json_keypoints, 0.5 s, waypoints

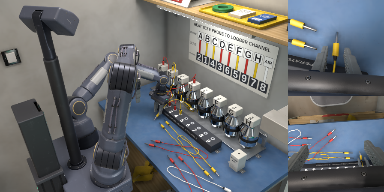R 307 33 346, 0 0 -100, 0 100 0, 110. L 564 177 51, -19 -3 -98, -15 99 0, 31. Base. Camera -215 -931 1030, 44 72 -54, 83 -55 -5
{"right": {"points": [307.4, 32.7, 466.0, 307.2, -32.5, 346.1, 307.2, 97.5, 346.0]}, "left": {"points": [587.3, 180.7, 169.0, 560.6, 202.6, 51.3, 568.0, 152.4, 51.2]}, "base": [0.0, 0.0, 0.000]}

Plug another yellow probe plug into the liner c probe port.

{"right": {"points": [307.4, 32.8, 466.0, 307.0, -32.4, 346.1, 307.0, 97.6, 345.9]}, "left": {"points": [587.8, 181.2, 154.2, 563.3, 187.8, 36.5, 566.2, 168.0, 36.5]}}
